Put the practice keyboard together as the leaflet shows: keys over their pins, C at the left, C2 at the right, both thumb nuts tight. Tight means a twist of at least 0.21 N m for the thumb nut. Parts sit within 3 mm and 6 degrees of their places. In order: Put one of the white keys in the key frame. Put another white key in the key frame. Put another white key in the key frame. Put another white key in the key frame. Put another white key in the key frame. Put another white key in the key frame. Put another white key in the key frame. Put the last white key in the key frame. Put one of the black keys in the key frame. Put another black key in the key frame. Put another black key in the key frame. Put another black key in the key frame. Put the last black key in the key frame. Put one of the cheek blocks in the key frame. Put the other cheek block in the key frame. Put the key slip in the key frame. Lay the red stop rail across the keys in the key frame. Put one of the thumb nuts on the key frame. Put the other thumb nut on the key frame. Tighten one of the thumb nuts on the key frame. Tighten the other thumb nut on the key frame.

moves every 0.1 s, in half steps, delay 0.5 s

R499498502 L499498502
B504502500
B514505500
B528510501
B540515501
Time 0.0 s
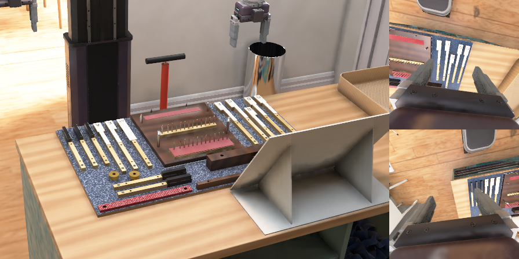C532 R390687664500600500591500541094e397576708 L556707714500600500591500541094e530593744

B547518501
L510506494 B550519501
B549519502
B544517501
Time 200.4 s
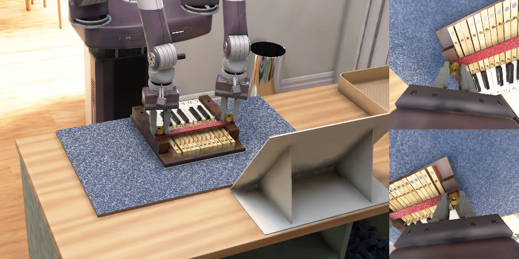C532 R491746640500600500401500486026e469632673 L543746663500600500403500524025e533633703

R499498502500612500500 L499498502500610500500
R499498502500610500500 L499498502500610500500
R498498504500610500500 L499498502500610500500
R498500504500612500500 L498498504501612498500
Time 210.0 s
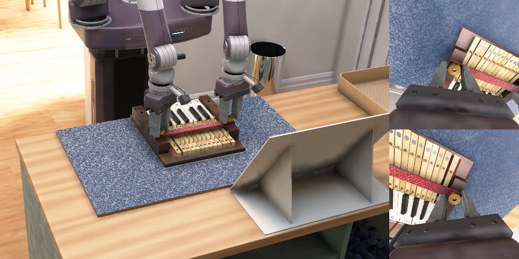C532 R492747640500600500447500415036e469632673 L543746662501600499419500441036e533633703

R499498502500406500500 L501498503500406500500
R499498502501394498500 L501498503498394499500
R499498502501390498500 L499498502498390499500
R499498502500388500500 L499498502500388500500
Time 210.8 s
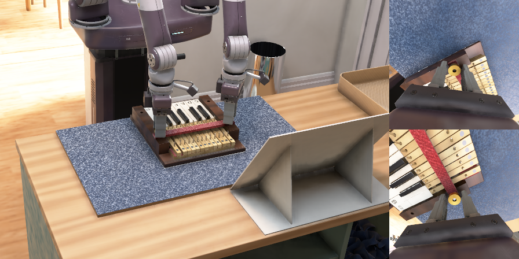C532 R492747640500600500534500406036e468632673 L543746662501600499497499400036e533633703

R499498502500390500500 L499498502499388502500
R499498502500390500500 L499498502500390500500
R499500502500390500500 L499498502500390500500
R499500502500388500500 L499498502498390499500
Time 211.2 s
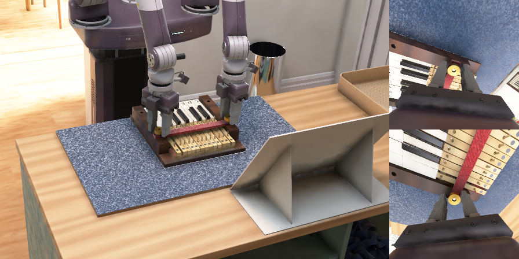C532 R492747640501600500593500463036e468632673 L543747662502600499572498431036e532633703

R499498502500388500500 L499498502498388499500
R499498502498390499500 L498498504497388501500
R499498502498390499500 L499498502499390502500
R499498502499390502500 L499498502500390500500
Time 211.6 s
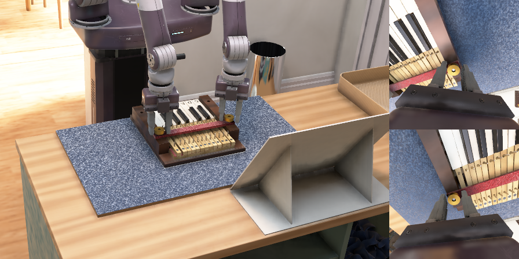C532 R492747640501600501585499553036e468632673 L543746662501600500598499518036e533633703

R499498502499388502500 L499498502500390500500
R499498502500388500500 L499498502498390499500
R499498502500390500500 L499498502498388499500
R499498502500390500500 L499498502498388499500
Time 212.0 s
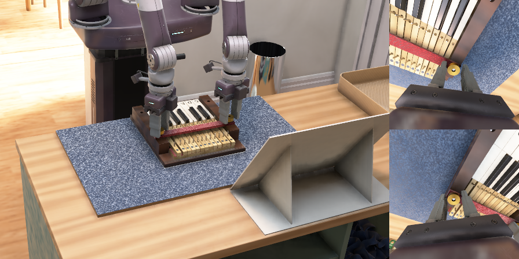C532 R492747640500600501517499599036e468633673 L543746662501600500552500585036e533633703

R499498502498390499500 L499498502497390501500
R499498502498390499500 L499498502497390501500
R499498502500388500500 L499498502500390500500
R499498502500402500500 L499498502500402500500
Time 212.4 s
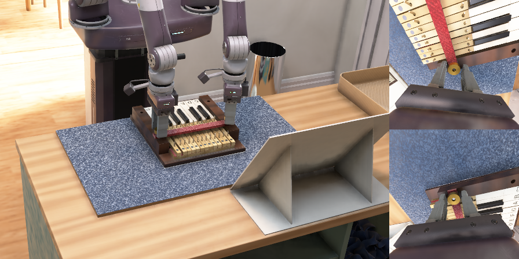C532 R491747640500600501446499584036e469633673 L543746662501600500482500598036e532633703

R499498502500424500500 L499498502498422499500
R499498502500452500500 L501498503498452499500
R499498502500480500500 L499498502500480500500
hold
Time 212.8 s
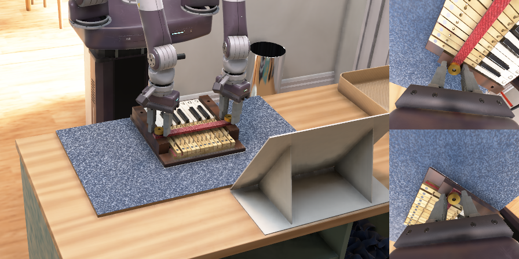C532 R491747640500600500401500516036e469632673 L543746662500600500415500552036e533633703

hold
R499498502500500500464 L499498502500502500464
hold
hold
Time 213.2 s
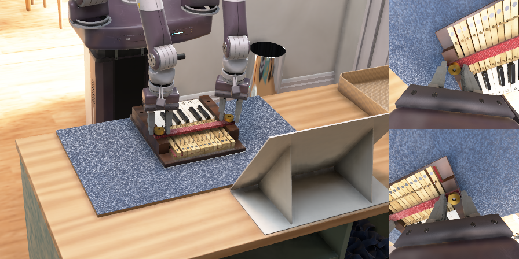C532 R491747640500600500403500477036e469632673 L543746662500600500401500515036e533633703

hold
hold
R499498502498516499500 L501498503500514500500
R499498502498540499500 L501498503500538500500
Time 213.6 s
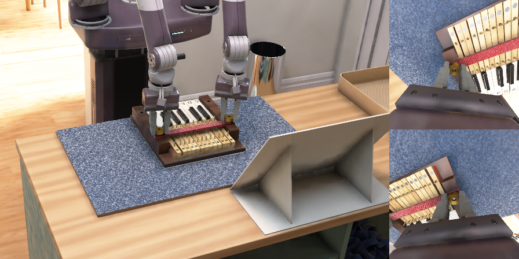C532 R491747640500600500403500477026e469633673 L543746662500600500401500516025e533633703

R499498502500568500500 L501498503500568500500
R499498502500594500500 L501498503500596500500
R499498502500608500500 L501498503500610500500
R499498502500612500500 L501498503500614500500
R499498502500614500500 L501498503501616498500
R498498504500614500500 L501498503501616498500
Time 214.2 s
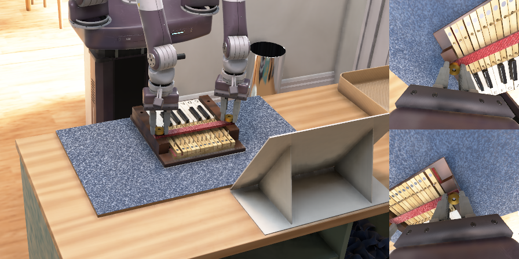C532 R491747640500600500400500498026e469632673 L543746662500600500406500535025e533633703

R498498504500614500500 L501498503503614499500
R498498504500614500500 L501498503503614499500
R498498504500614500500 L500498504501614498500
R500498504501614498500 L500498504501614498500
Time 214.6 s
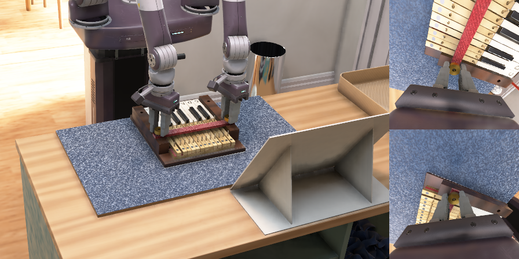C532 R492747640500600500430500571026e469633673 L543746662501600500461501592025e533633703

R500498504501614498500 L500500504503614499500
R500498504501614498500 L500500504503614499500
R500498504501598498500 L500498504501600498500
R500498504501576498500 L500498504501576498500
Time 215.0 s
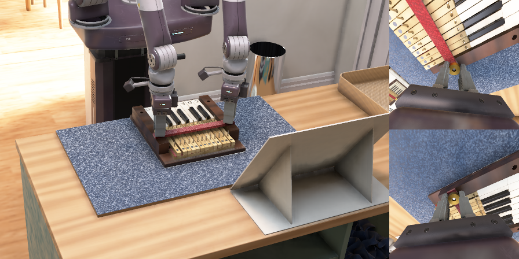C532 R491747640500600500508500600025e469632673 L543746662501600499545500589025e533633703

R501498503501562498500 L500498504501562498500
R501498503501558498500 L500498504501558498500
R501498503501548498500 L502498505501548498500
R501498503501534498500 L502498505501534498500
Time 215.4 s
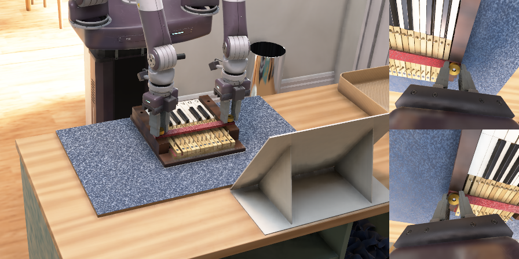C532 R491747640500600500580500560025e469632673 L543746662500600499597500526025e533633703

R501498503501524498500 L503498504501524498500
R501498503500490500500 L501498503500490500500
hold
hold
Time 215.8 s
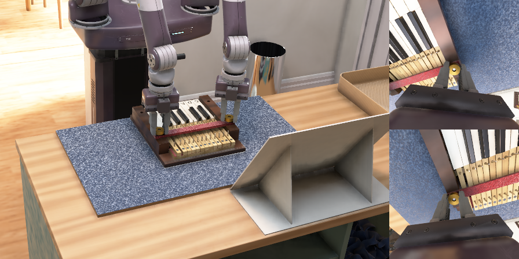C532 R491747640500600500598500518025e469633673 L543746662500600499598500480025e533633703

hold
hold
R499498502500522500500
R499498502500546500500
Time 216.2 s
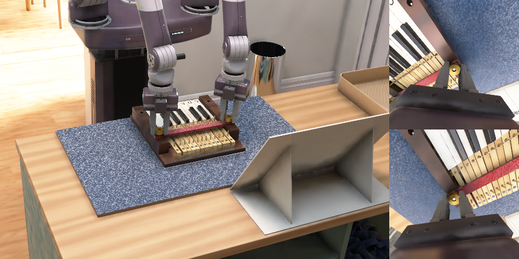C532 R491747640500600501599500512025e469633673 L543746662500600499597499474025e533633703

R499498502499560502500
R499498502500484500500 L499498502500500500500
hold
hold
hold
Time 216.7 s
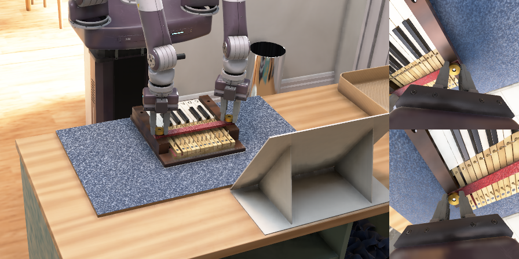C532 R491747640500600501600500502025e469633673 L543746662500600499597500475025e533633703

hold
R499498502500506500500 L501498503500508500500
R499498502500512500500 L499498502500514500500
R499498502500512500500 L499498502500512500500
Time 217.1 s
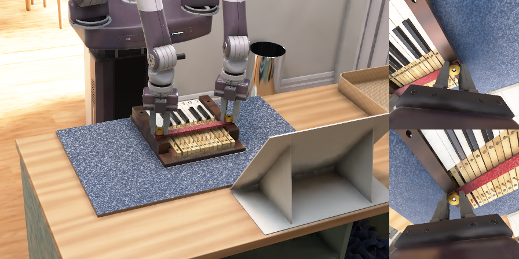C532 R491747640500600501600500503025e468633673 L543746662500600499597500475025e533633703

hold
hold
R499498502500504500515 L499498502500504500515
hold
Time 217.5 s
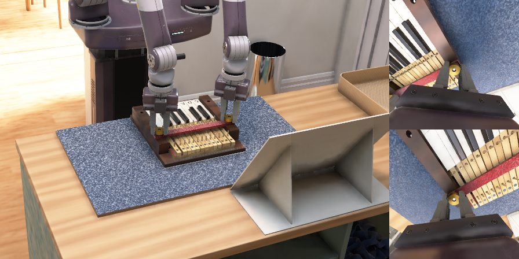C532 R491747640500600501600500501025e469633673 L543746662500600499596500471025e533633703

hold
hold
hold
hold
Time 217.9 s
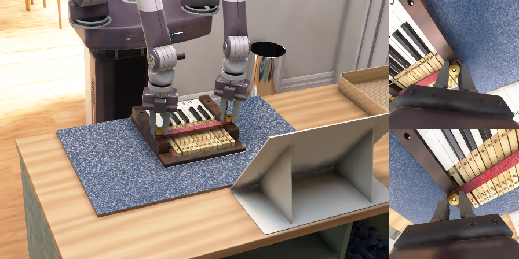C532 R491747640500600501600500498040e468633672 L543746662500600499595500469025e533633703

R499496502 L501496503
R501482503 L501482503
R499462502 L501462503
R490438501 L505438507
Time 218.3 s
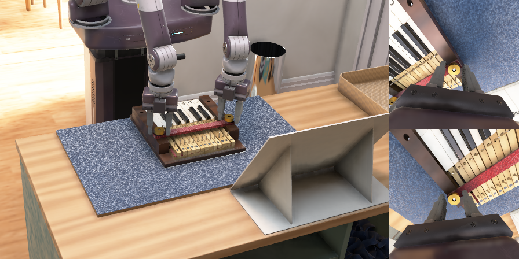C532 R491747640500600501600500497040e468633672 L543746662500600499595500468040e533633703

R477422501 L514422517
R454424497 L533426532
R429438493 L551438549
R414450491 L564448558
R407456490 L567456560
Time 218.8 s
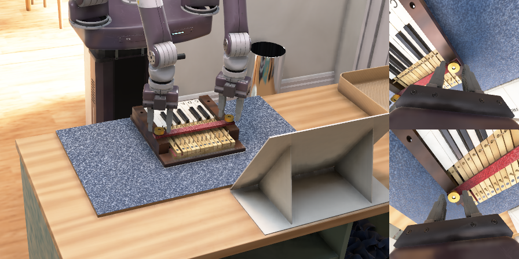C532 R491740640500600501600500497040e466627675 L544739663500600499595500468040e532628706

R410460489 L567460560
R416462490 L560464556
R434472495 L547472544
R455482498 L532480529
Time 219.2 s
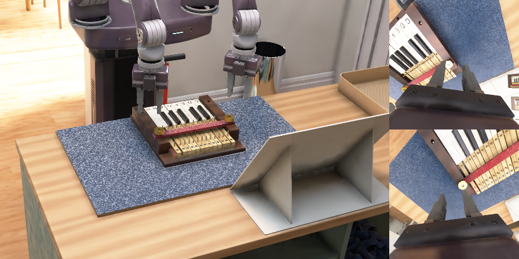C532 R480727639501600501600499497040e455617680 L552726670500600498595500468040e536617717

R478490499 L516490516
R491496500
L501498503
hold
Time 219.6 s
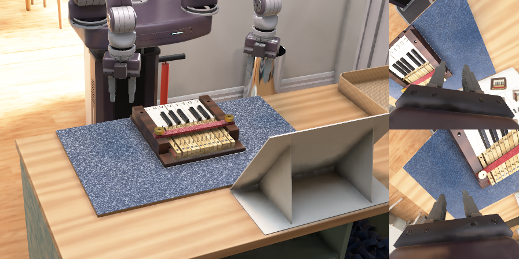C532 R461718636501600501600499497040e445611683 L566718683500600498595500468040e541612726

hold
hold
hold
hold
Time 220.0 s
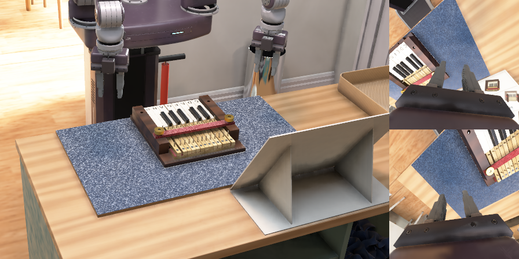C532 R458717636500600501600500497040e444611683 L568717684500600499595500468040e541612727

hold
hold
hold
hold
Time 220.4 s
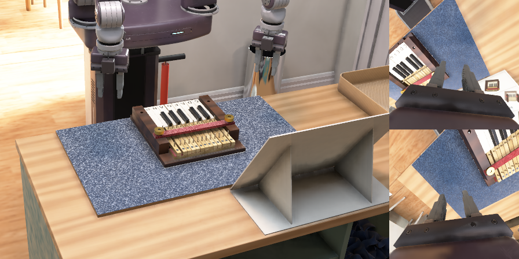C532 R458717636500600501600500497040e444611683 L568716685500600499595500468040e541612728

hold
hold
hold
hold
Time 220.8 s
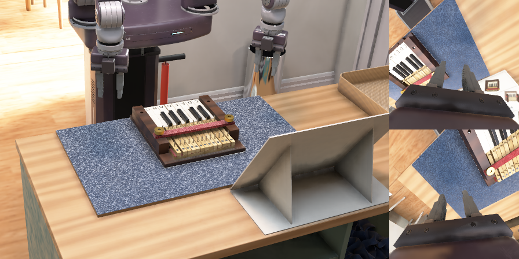C532 R458717636500600501600500497040e444611683 L568716684500600499595500468040e541612728

done
